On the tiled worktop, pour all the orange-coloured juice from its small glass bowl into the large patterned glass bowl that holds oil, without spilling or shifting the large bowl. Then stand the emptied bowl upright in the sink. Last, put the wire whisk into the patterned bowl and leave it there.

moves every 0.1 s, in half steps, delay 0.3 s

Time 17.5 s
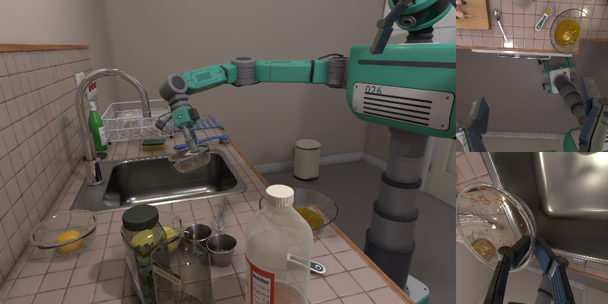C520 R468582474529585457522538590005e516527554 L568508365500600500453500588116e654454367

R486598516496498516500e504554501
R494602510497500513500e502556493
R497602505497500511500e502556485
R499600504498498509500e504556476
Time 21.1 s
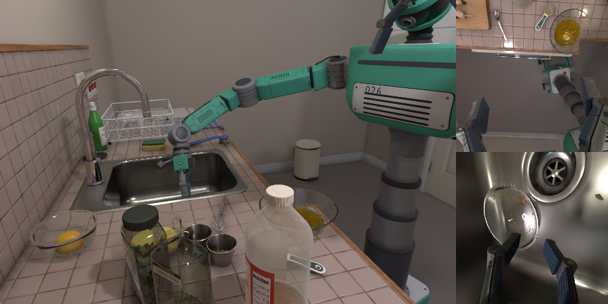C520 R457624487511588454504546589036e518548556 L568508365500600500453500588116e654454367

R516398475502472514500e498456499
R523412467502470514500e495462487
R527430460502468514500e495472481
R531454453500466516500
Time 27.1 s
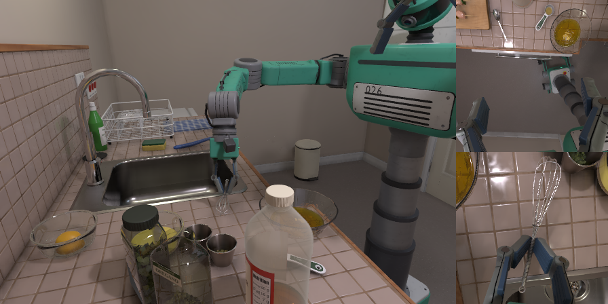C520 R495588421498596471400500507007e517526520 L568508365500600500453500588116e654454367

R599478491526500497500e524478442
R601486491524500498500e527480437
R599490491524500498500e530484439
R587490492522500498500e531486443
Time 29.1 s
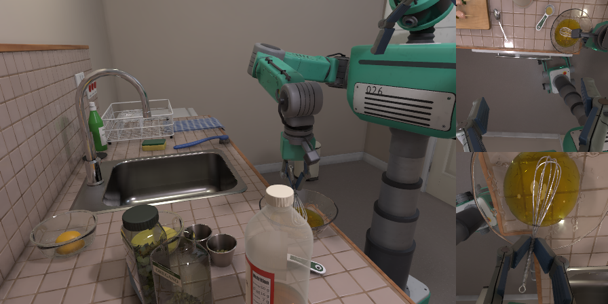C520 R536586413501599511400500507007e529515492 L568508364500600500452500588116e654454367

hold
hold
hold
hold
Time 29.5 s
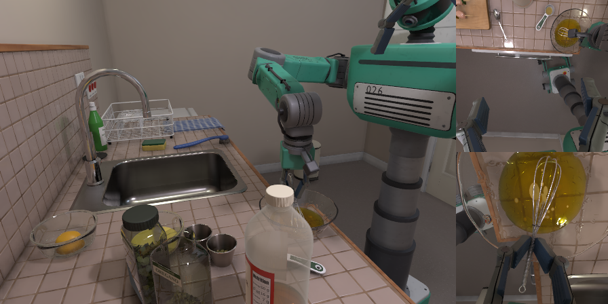C520 R536590413501599511400500507012e530519491 L568508364500600500453500588116e654454367

hold
R500490502
R502478501498500500508
R502458501
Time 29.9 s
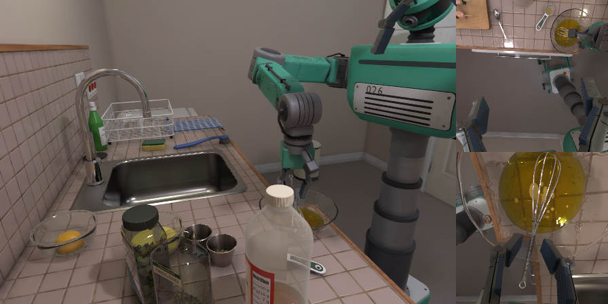C520 R536590413501599511400500507030e530519491 L568508364500600500453500588116e654454367

R503442503498500500528
R508426515492500500500e492468525
R516418529485500500540e481462548
R521414540482500501531e477458564
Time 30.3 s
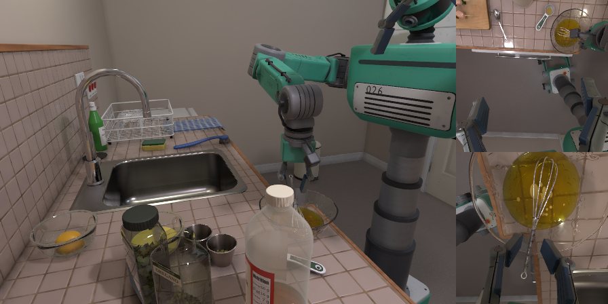C520 R536584413501600510400500507031e530516491 L568508364500600500453500588116e654454367

R522418544480500501538e480458567
R519430541482500501500e484466560
R517442535485500500514e490476548
R512458524492500500500
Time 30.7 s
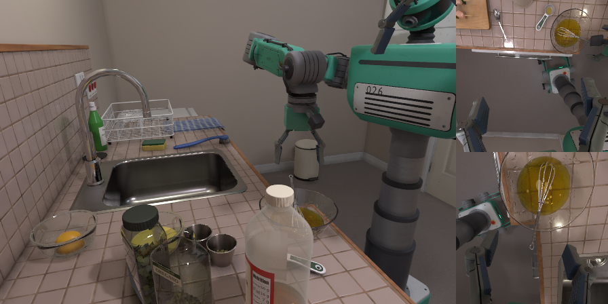C520 R540567418500600499400500507093e527507501 L568508364500600500453500588116e654454367

R508476515496500499500
R504488507
R501494504
hold
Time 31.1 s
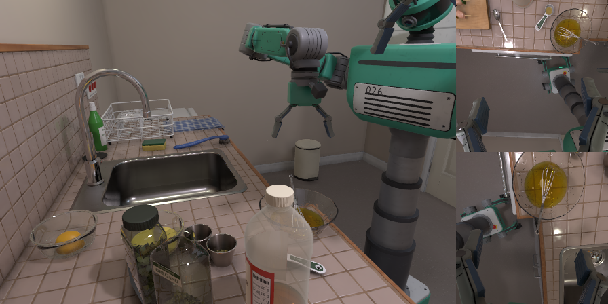C520 R543557424499599489400500507116e524500513 L568508365500600500453500588116e654454367

hold
hold
hold
R500498502498500500500
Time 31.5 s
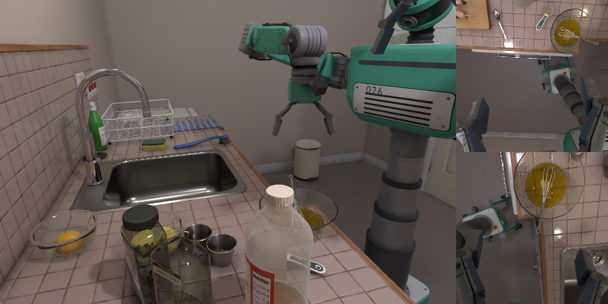C520 R543556425499599489400500507116e524500514 L568508364500600500453500588116e654454367

hold
hold
hold
hold
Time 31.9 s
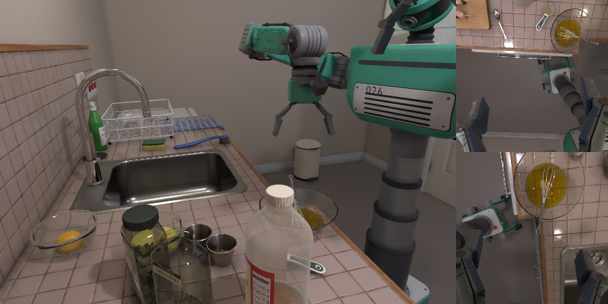C520 R543556424499599488400500507116e524500514 L568508364500600500453500588116e654454367

hold
hold
hold
hold
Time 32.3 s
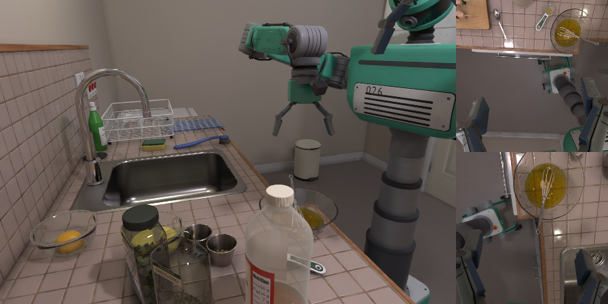C520 R543556424499599488400500507116e524500514 L568508364500600500453500588116e654454367

hold
hold
hold
hold
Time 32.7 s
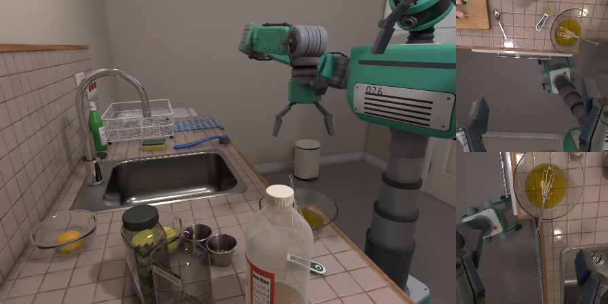C520 R543556424499599488400500507116e524500514 L568508364500600500453500588116e654454367

hold
hold
hold
hold
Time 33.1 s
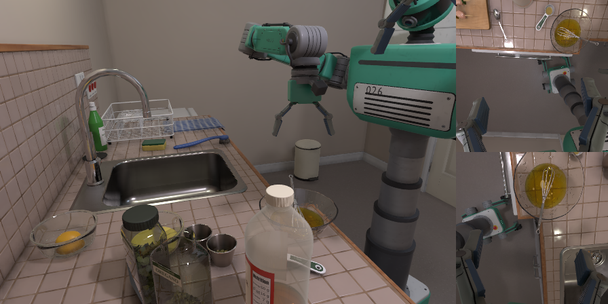C520 R543556424499599488400500507116e524500514 L568508364500600500453500588116e654454367

done
